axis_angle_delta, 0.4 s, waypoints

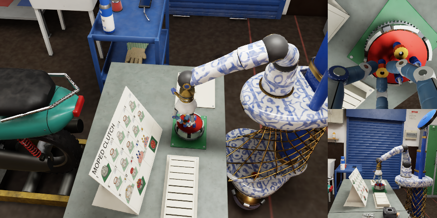R 522 123 104, -1 0 -100, -100 8 1, 16, tips 0 -16 146, 13 7 145, -15 8 146. Base. Camera 735 972 1212, -9 -64 -76, -99 15 -1

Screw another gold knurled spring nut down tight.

position: 0.0 0.0 0.7; rotation: 0.00 0.00 1.00 35.5; gripper: 2.1; thumb: 0.0 -0.2 0.0; index: 0.2 0.1 0.0; middle: -0.1 0.1 0.0
base: 0.0 0.0 0.0
